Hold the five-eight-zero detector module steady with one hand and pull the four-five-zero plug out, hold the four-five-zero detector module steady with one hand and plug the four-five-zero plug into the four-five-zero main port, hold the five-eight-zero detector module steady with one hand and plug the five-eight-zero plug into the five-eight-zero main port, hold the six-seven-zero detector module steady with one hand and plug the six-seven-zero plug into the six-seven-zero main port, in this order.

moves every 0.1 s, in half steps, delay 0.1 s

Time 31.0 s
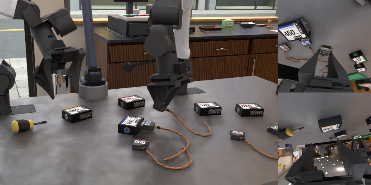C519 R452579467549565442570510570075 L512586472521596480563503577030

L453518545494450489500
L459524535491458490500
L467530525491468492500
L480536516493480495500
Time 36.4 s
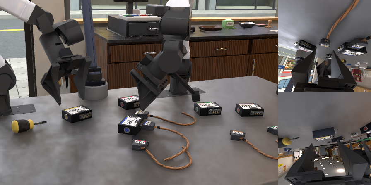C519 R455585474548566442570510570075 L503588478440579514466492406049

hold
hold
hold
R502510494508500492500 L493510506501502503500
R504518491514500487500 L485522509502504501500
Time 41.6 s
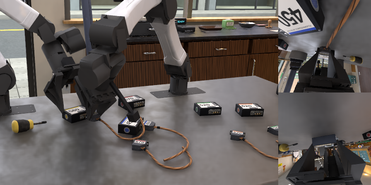C519 R457591473548566442570511570070 L466592465455579541424491435030

R473524508504496515500 L486504512
R468528508506496518500 L488508512502500501500
R468530508 L487508514
L487502516503500503500
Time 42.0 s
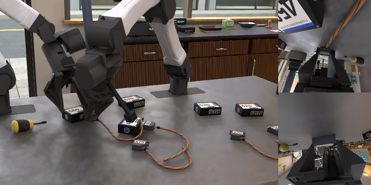C519 R456592473548566442570512571070 L464593467456579542424492435030

L492498514501502503500
L498496510
L502498512
L502498512
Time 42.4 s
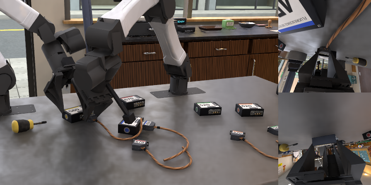C519 R456591473548566442570512570070 L464594468455579542424491436030

R468530508 L498500510504500502500
L494502508
L490502504
L488502502
L490502502
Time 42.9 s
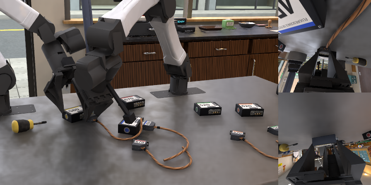C519 R456591473548566442570512570070 L464594468456579542424492435030

L493500506500502504500
L498502510
L500504515503502503500
L496502516
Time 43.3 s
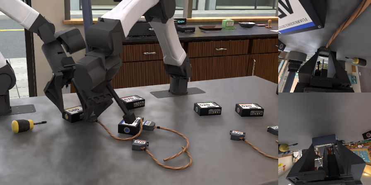C519 R456591473548566442570512570070 L464594468455579541424490436030

L489500515508502501500
hold
hold
hold
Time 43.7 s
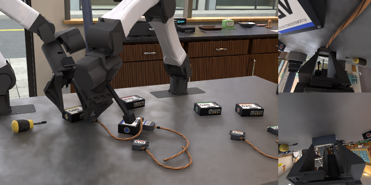C519 R456591473548566442570512571070 L464594468455579542424491436030

R475524502503498514500 L483494525508502506500
R483518495499502508500 L473488538514502508500
R489510489497504503500 L462484558521504511500
R497504481492506499500 L453480580530506515500
R503494473485510494500 L444474602538508518500
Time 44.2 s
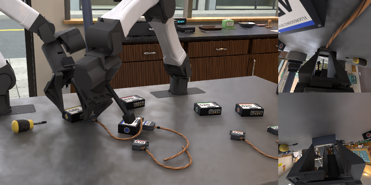C519 R457591473548565441570511570070 L463594469455579543424492435030

R509486465481514488500 L434468624547510522500
R512480457478518484500 L427462641553510523500
R514474452477520482500 L424458652559510525500
hold
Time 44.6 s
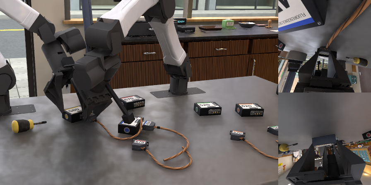C519 R457591473549565441570511570070 L462593470454578543424491435030

R511476455478520484500 L433462643554512521500
R501488466483514493500 L452472608539508515500
R492502479491508501500 L470482570525506508500
R478516495500500511500 L493492527509502499500
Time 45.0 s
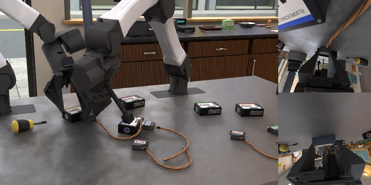C519 R457591473548565441570511570070 L462594470455578543424491436030

R468528508507494518500 L509498489494498493500
R468530515508492521500 L515500476489496491500
R472528514508494517500 L516500472488496493500
R487514505505498509500 L506496485494498498500
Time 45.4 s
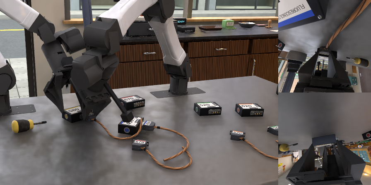C519 R456592474548566442570512571070 L463594469457580541424492436030

R503500499500500500500 L496494498500498500500
R504498500501500498500 L496492498499498502500
R504498500
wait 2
L498494499500500500515
hold
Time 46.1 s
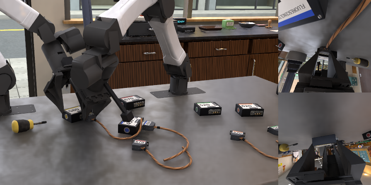C519 R456591473548566442570511570070 L463594469457580542424493436037

hold
hold
L502492496497498501500
R503500499500500500500 L507486490
L512474488497498501500
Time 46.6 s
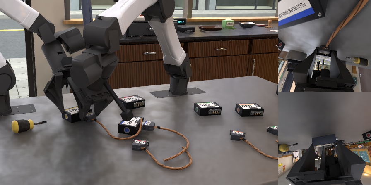C519 R456591473548566442570511570070 L463593469457580541424492435045

R502498496500502500500 L517460481498494499500
R502496494500506500500 L522454474496486494500
R505494493500510500500 L527452468494474489500
R511494489498520499500 L535460463494460482503
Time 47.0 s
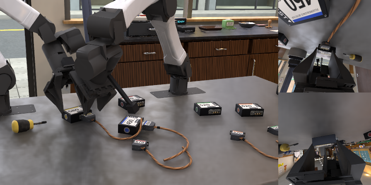C519 R456591472546566440572512568070 L467586465456582536430494429045

R517492486498532499500 L540470456494442478500
R521492481497540497500 L545480452494430478500
R522496479497540497500 L545486450493424480500
R517496481495532496500 L545490450494422482500
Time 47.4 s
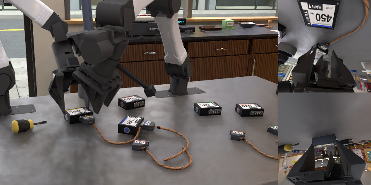C519 R459591470532566432586511550070 L475582456458590515464499407048

R513498486496522498500 L545494452493420486500
L544496453491418490500
L543496455491418496500
R502498496498502499510 L541496454488418502500
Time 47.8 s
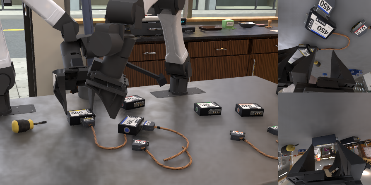C519 R461591469526565429590511542070 L483582447464593490516496401048

R503496497 L544498453487418505500
R503492499499500497500 L545500456486418507500
R503484499 L544502458486418512500
R500474496 L541506459484420517500
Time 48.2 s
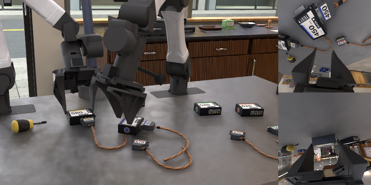C519 R461590469526565429590510542075 L492583439473590465565490424048

R494464493 L541508459482422521500
R481456483499500502500 L538510462482428521500
R461452464500502504500 L533508468485440520500
R446454444 L525506478487456516500
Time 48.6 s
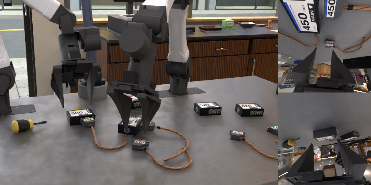C519 R458583466525566429590511542075 L499585432483582446593495463048

R434460435502502501500 L516502487492474509500
R433472439 L508500492496486505500
R442484453 L503496497497494503500
R463494474 L503496499
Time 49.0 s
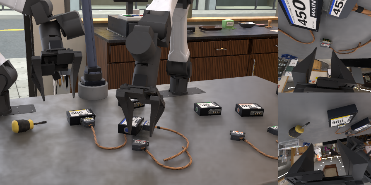C519 R447577455524566429591510541075 L500586430486580441597498474048

R479500487
hold
hold
hold
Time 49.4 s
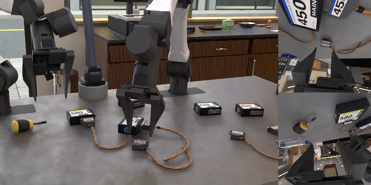C519 R444576454524566429591511541075 L500586431486580441597498474048

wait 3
L499510491499498502500
L497524486501500503500
L498538488
L500540496503500499500
L502532501
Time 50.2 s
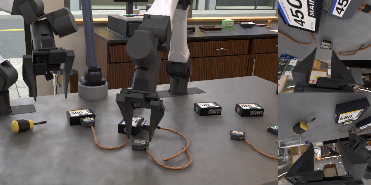C519 R444576454524566429591511541075 L500590429485580442596499474048

L504524500502498501500
L501516503
hold
hold
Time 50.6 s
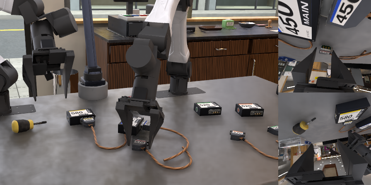C519 R444576454524566429591511541075 L500593429485580441597499474048

L502508501503500499460
L502508501503500499460
L504508502502500501461
hold
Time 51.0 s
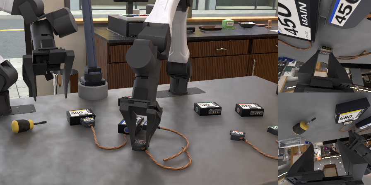C519 R444576454524566429591511541075 L500593429486580442597499474031

L499508502502500501500
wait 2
L500490500500504500500
L501474498498512499500
L504466500496524498500
L507464499496536498500
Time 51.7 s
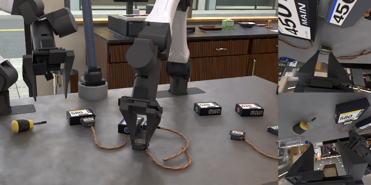C519 R444576454524566429591511541075 L500592429483580443595498470030

L510470498494544498500
L512482498494548498500
L512502503497548497500
L510518507499544497500
